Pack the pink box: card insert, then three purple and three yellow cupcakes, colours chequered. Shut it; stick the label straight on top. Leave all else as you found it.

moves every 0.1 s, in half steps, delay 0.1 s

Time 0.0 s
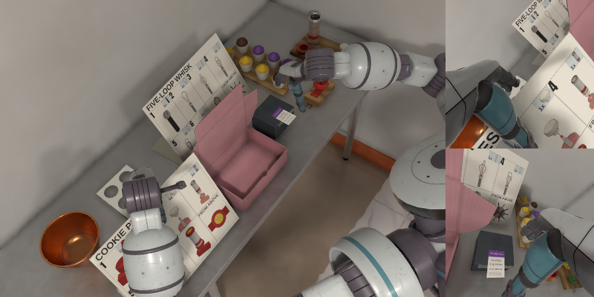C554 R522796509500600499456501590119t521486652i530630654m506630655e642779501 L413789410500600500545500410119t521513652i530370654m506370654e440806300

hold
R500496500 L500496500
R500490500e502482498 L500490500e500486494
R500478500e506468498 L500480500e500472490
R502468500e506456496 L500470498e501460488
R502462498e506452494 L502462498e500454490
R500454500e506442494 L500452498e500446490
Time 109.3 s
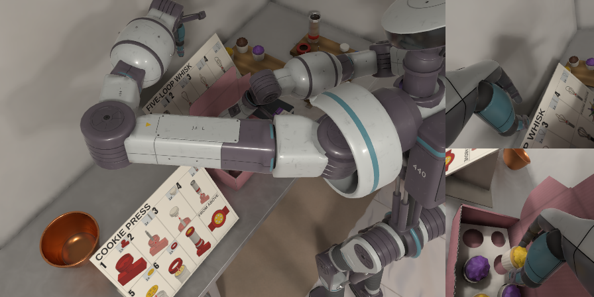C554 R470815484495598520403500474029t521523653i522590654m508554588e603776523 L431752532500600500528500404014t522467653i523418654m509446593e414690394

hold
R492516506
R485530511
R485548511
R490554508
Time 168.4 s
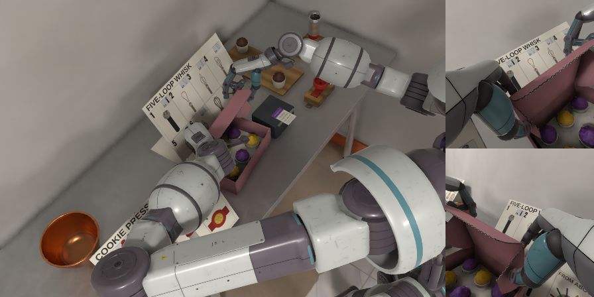C554 R476794507463585462407467515030t521523653i522592655m509554593e622777482 L449792458497594534561529426031t521478653i522408655m509446593e427710318

R523520483t502501500 L515514489502502506500t501498500
R515520489500500504500 L516518491502500510500
R512524493t502501499 L516524491501498512500t501498500
R512530495500500504500i499500499 L516528491501498512500
R514530497 L516530491501498512500e497512524
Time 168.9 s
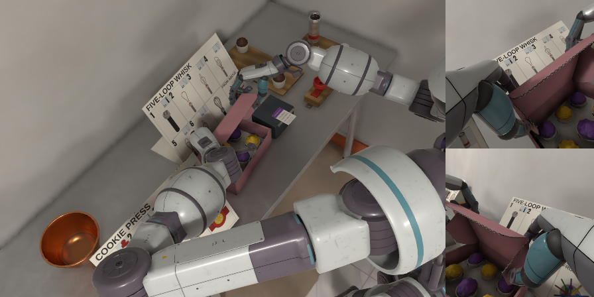C554 R481799503461584462408465516030t522523653i522593655m509554593e629782479 L452796456491593535558533426030t521477653i522408655m509446593e427712319

R516530497502500504500 L518530491501498514500
R518522497502500504500i500498500 L520526491503496516500
R520522497 L521524489503496514500
R520518497500498504500t500501501 L518522491506500510500
R518516497 L516520491506502506500
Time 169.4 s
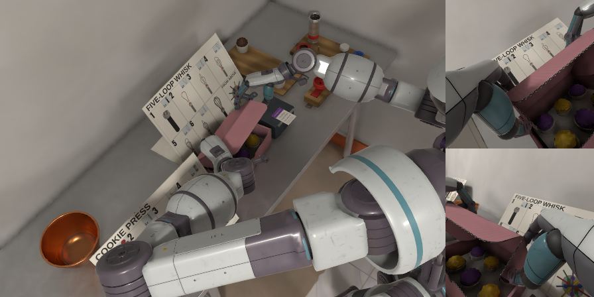C554 R485805502458583463409462516031t523523652i521594654m509554593e634786475 L456802453479591537556542428029t522476653i522408655m509446593e426716325

R518520493500500504500t499502501i500497500 L517524489506502506500
R516520491500500504500 L519526489508502506500
R518524491500500504500 L519530487510502506500
R516524491502498504500i500497500 L517530489510502506500i500500499
R514524493 L515530489510504506500i500501499
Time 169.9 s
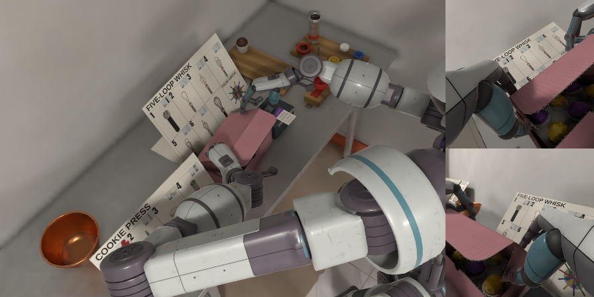C554 R489810500456582463410458515029t521524654i522593655m509554593e638790472 L460808451475587543552550430029t522476653i522407655m509446593e427721326

R510520494500500504500 L510524492508502506500
hold
L502504500500500500500
Lt500499500
hold
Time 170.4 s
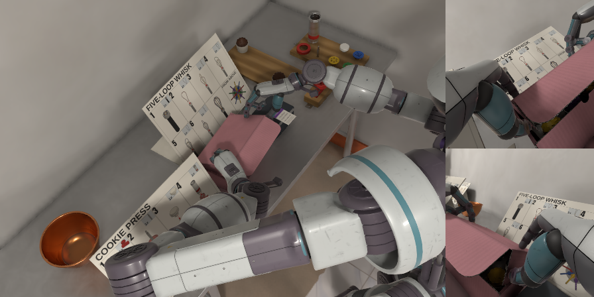C554 R491813499454581463412456515029t521524654i522592655m509554593e640792469 L462812450472583548549555432030t522476653i522407654m509446593e427725328

R500502498 Li500502500
R500500500t502500499
R498498498 L500498500i500502501
hold
Lt499500500
R498500498 Lt499500500
